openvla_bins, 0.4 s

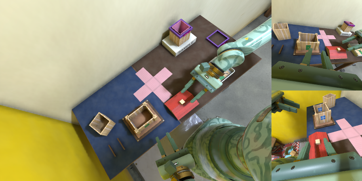R 222 20 633, -55 69 47, -58 -72 38, 46. L 102 177 554, -25 -59 77, 91 -40 -1, 31. Base. Camera 712, -17 -35 -92

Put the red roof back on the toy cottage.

117 148 148 127 128 130 106 128 128 128 128 128 128 71 128 128 128
